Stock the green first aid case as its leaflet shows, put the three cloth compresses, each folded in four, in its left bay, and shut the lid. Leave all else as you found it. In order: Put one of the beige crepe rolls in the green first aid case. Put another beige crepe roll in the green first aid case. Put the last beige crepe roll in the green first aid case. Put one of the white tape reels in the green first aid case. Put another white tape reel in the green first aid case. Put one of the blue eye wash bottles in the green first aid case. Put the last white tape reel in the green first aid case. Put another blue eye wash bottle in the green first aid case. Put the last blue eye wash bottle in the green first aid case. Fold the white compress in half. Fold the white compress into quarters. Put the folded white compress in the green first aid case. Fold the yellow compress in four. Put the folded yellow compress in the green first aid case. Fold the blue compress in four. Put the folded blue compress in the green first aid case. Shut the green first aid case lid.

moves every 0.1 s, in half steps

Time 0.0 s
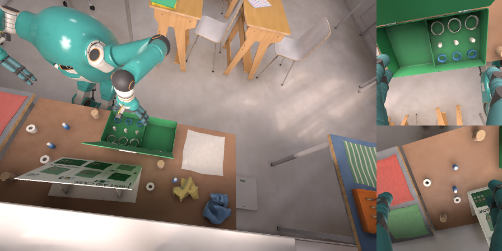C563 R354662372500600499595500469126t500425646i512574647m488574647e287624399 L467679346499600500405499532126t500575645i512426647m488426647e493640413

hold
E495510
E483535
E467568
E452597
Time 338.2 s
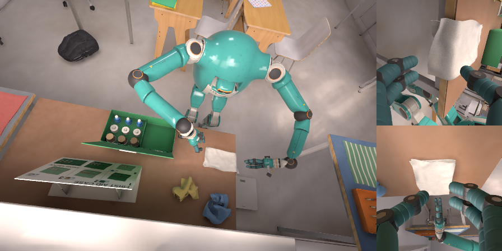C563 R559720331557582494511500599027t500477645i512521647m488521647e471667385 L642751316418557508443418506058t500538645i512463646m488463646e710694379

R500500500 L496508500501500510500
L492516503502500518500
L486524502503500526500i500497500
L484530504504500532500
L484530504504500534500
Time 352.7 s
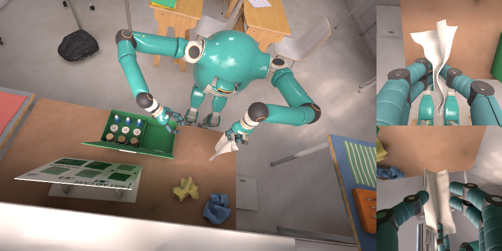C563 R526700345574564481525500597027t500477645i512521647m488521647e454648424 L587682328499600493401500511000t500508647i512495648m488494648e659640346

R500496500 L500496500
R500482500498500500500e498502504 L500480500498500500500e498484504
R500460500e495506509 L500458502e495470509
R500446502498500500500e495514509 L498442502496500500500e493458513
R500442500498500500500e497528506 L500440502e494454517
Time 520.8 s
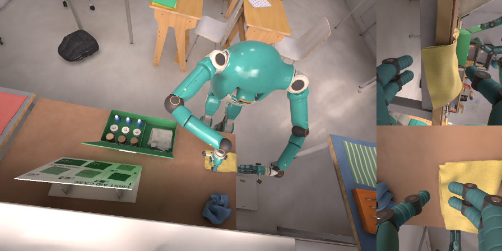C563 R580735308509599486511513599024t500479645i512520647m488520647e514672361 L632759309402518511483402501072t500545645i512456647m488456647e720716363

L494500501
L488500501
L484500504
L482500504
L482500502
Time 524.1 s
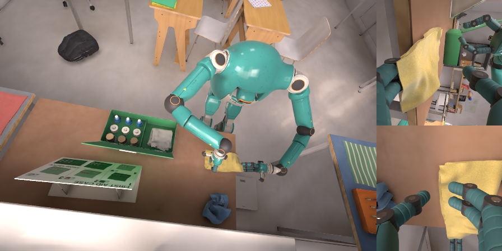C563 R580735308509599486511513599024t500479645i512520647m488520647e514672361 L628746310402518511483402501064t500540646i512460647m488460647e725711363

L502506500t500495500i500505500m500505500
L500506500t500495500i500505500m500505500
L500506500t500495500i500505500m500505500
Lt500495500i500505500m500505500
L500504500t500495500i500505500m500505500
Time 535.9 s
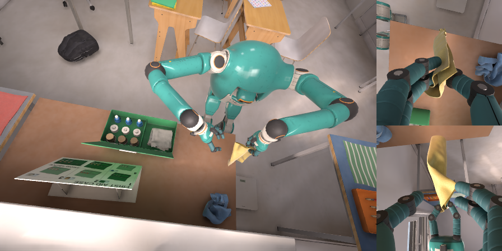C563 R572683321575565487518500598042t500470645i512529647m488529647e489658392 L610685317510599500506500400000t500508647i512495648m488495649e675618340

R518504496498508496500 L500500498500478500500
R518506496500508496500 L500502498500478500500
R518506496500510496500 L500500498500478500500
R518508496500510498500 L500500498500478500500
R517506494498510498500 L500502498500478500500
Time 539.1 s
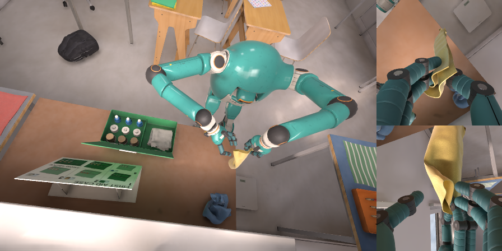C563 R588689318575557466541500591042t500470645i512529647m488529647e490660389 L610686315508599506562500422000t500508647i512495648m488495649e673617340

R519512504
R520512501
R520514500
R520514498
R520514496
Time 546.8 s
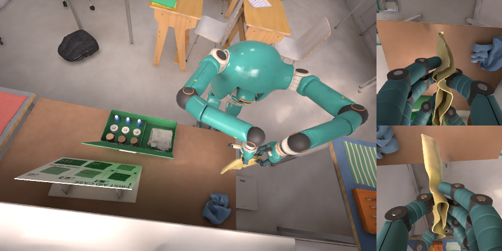C563 R602686308530595497511500599000t500493647i512506648m488505648e525647353 L619687307488599501489499401000t500508647i512495648m488495649e693624338

hold
hold
hold
hold
hold
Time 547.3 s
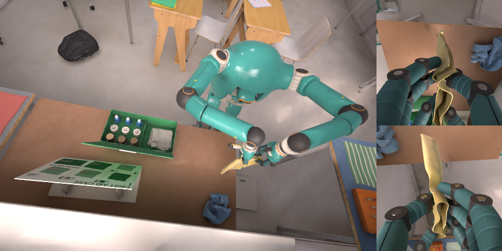C563 R602686308530595496511500599000t500493647i512506648m488505648e525647353 L619687307488599501490499401000t500508647i512495648m488495649e693624338

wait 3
R498494500 L500496500
R498478502498500500500e504512498 L500480500e504500498
R500458502e512514499 L500458502498500500500e506492499
R500446502498500500500e518500502 L502444502e504480503
R500440502498500500500e521488505 L502442502498500500500e499476506
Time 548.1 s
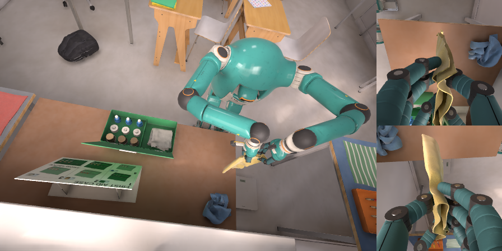C563 R602678308531595495511502599000t500493647i512506648m488505648e528648353 L618678307487599500489498401000t500508647i512495648m488495649e694621338

R500450502e519482510 L500452500e497476508
R498462500e520478514 L500462500e494476513
R498472500e520478518 L500470498e492478515
R500486498502500500500e523484521 L502486498502500500500e488486516
R500508498504500500500e520508512 L502508498504500500500e491508505
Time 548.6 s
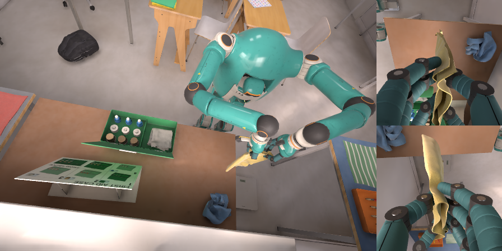C563 R602667308531595495511502599000t500493647i512506648m488505648e534643357 L618667307487599500489498401000t500508647i512495648m488495649e692615342

R500514498e510516501 L500514498
hold
L500492498
hold
hold
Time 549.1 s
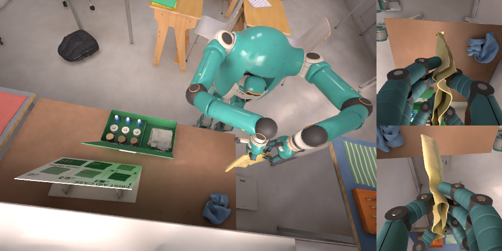C563 R602669308531595496511501599000t500493647i512506648m488505648e535645357 L618669307487599501489499401000t500508647i512495648m488495649e691617341

hold
B500499500
B500497500
B499494500
B499491500
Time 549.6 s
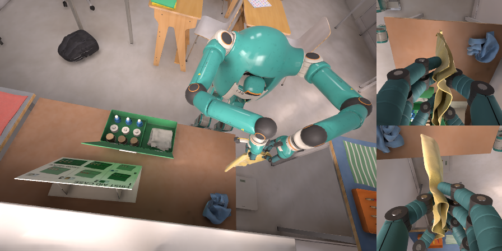C563 R601669308531595496511501599000t500493647i512506648m488505648e533645358 L617670307487599501489499401000t500508647i512495648m488495649e690617342

B499488500
B499485500
B498482500
B498479500
B498477500
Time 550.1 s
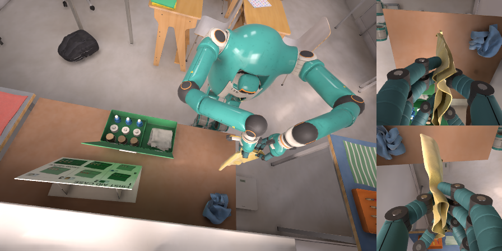C563 R592669310531595496511501599000t500493647i512506648m488505648e525645360 L609670309487599501489499401000t500508647i512495648m488495649e681617344

B497475500
B497472500
B497470500
B497468500
B497467500
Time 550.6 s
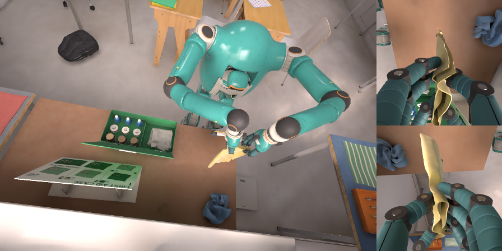C563 R577669313531595496511501599000t500493647i512506648m488505648e509645363 L593669312487599501489499401000t500508647i512495648m488495649e666617347

B497465500
B496464500
B496463501
B496462501
B496461500
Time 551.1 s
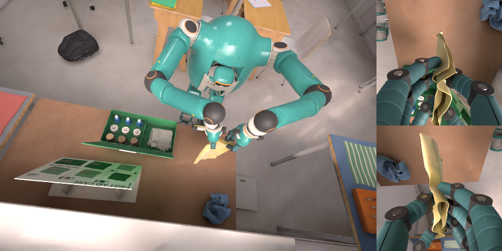C563 R558669317531595496511501599000t500493647i512506648m488505648e490645367 L574669316487599501489499401000t500508647i512495648m488495649e647617351

B496461500
B497461500
B497461500
B496461500
B496462500
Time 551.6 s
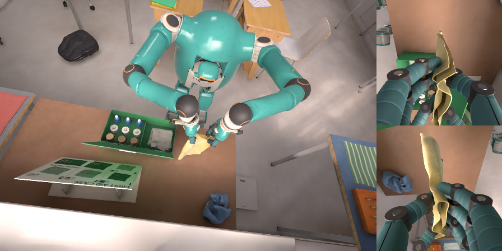C563 R536669322531595496511501599000t500493647i512506648m488505648e469645372 L553669320487599501489499401000t500508647i512495648m488495649e625617356

B496463500
B496464500
L502500500 B496465500
B497466500
B497468500
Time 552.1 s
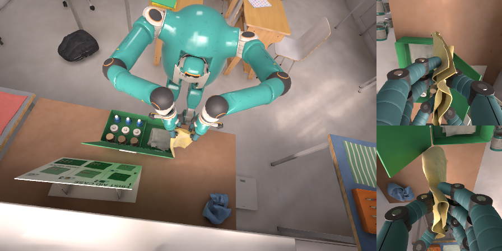C563 R517669326531595496511501599000t500493647i512506648m488505648e449645376 L533669325487599501489499401000t500508647i512495648m488495649e606617360

B497470500
B497472500
B498474500
B498477500
B498479500
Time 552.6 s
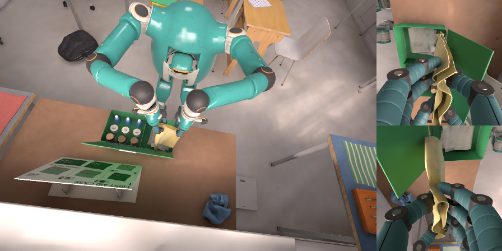C563 R502669329531595496511501599000t500493647i512506648m488505648e435645379 L518669328488599501489499401000t500508647i512495648m488495649e591617363

B498482500
B498485501
B499487501
B499490500
B499493499
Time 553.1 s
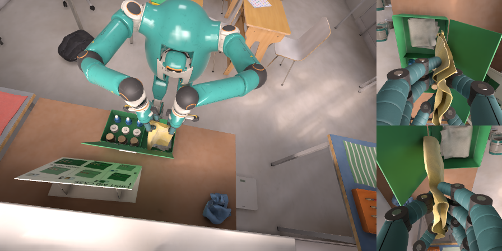C563 R494669331531595496511501599000t500493647i512506648m488505648e427645380 L511669330488599501490499401000t500508647i512495648m488495649e584617365

hold
hold
hold
hold
hold
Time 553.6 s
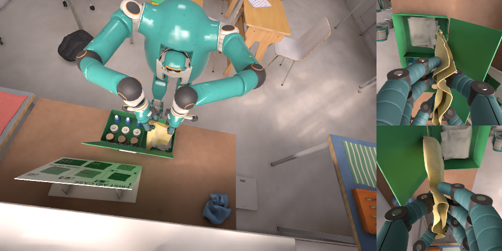C563 R494669331531595496511501599000t500493647i512506648m488505648e426645381 L510669330487599501489499401000t500508647i512495648m488495649e583617365

hold
hold
hold
R500500500 L500500500
hold
hold
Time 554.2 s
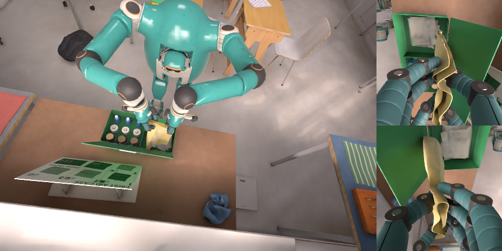C563 R494669331531595496511501599000t500493647i512506648m488505648e426645381 L510669330487599501489499401000t500508647i512495648m488495649e583617365

hold
hold
hold
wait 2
R500504500 L500506500
R500512502 L500512502
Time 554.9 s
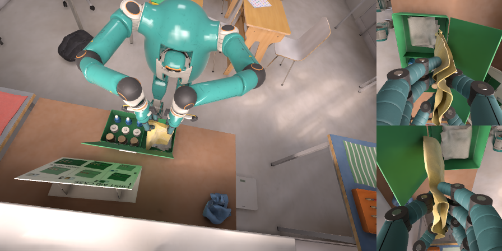C563 R494669331531595496511501599000t500493647i512506648m488505648e426645381 L510670330487599501489499401000t500508647i512495648m488495649e583617365

R500524502 L500522504
R500532502 L502532504
R500538504 L502538504
R501540506502500500500 L500542504
R501542506 L500542504
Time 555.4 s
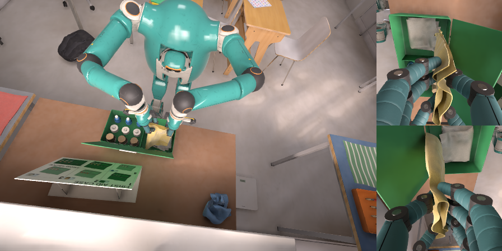C563 R494678332531595497511500599000t500493647i512506648m488505648e425650382 L510678331488599501489499401000t500508647i512495648m488495649e584621364

R500542504 L500542504502502500500
R500544504 L501542506
R501542506 L501542506500500500500
R501538508498500500500 L501540508
R502534514496500500500 L502534514496500500500
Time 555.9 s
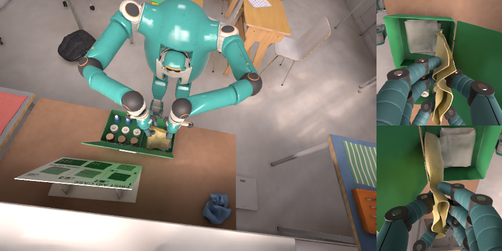C563 R494689334531595496511500599000t500493647i512506648m488505648e423657384 L510690333488599501489500401000t500508647i512495648m488495649e585627363

R503526524492500501500 L503526526492500501500
R504518536490500501500 L504516534490500501500
R505512540488500501500 L505512540488500501500
R505514540488500501500 L505512542488500501500
R505516540490500501500 L505514542490500501500
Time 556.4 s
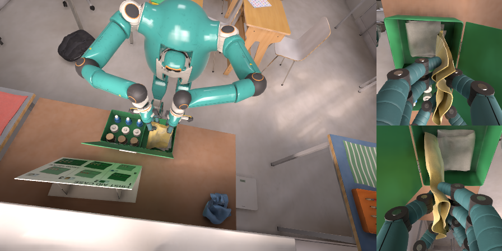C563 R495695342530595487511510599000t500493647i512506648m488505648e417662389 L511695342487599492489490401000t500508647i512495648m488495649e590626364

R505518540490500501500 L505518540490500501500
R505522538492500501500 L505522538490500501500
R504522536492500501500 L504522536492500501500e506498501
R504524536492500501500 L504524536494500501500
R504526534494500501500 L504526534494500501500
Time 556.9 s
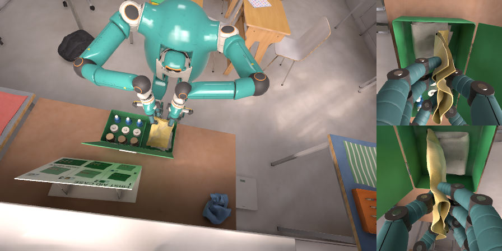C563 R496701353529593479511519598000t500493647i512506648m488505648e413667393 L512701352486598483489482402000t500508647i512495648m488495649e593626365

R504528532496500500500 L504528534
R504530532 L502528532498500500500
R504530532 L502528532
R504530530 L504530530
R504530530 L504530530
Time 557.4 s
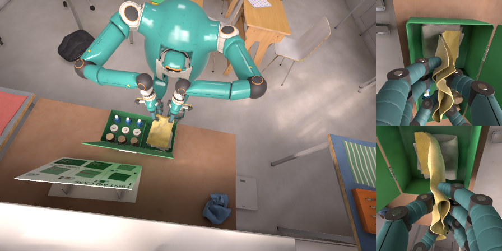C563 R497709361529593477511520597000t500493647i512506648m488505648e411673397 L513709360486597481489479403000t500508647i512495648m488495649e593631364

R504530530 L504532530
R503532528 L503532528
R503534526500500502500 L503532526e494518499
R503532524 L503532524e494516499
R503528522 L503528522e496518499
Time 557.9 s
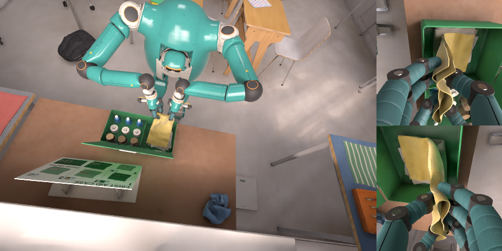C563 R498717369528593477511521597000t500493647i512506648m488505648e410678401 L514718367486597481489479403000t500508647i512495648m488495649e591636364

R502522516 L502522518e498516498
R501514510 L501512508e500508498
hold
L500502502
hold
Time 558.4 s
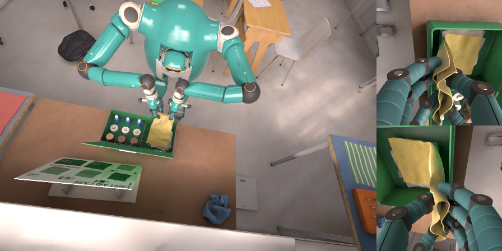C563 R498721371528593477511520597000t500493647i512506648m488505648e410680402 L514721370486597481489479403000t500508647i512495648m488495649e590639363

hold
hold
R498502496 L500502496502500502500
R497502490504500500500 L499502490504500501500
R496504482508500499500 L498504482508500499500
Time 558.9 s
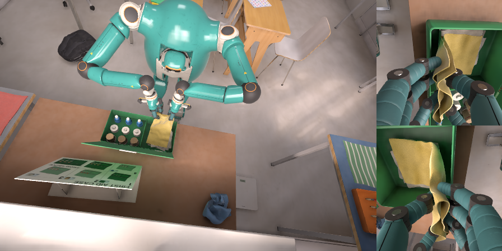C563 R498721369528594479511519598000t500493647i512506648m488505648e410680402 L514721369486598483489482402000t500508647i512495648m488495649e591639363

R495506474512500499500 L495508474510500497500
R494510470514500498500 L492510471512500499500
R494510470514500496500 L494510468514500498500
R494512470514500496500 L496514468514500498500
R494516470512500499500 L496516470514500498500
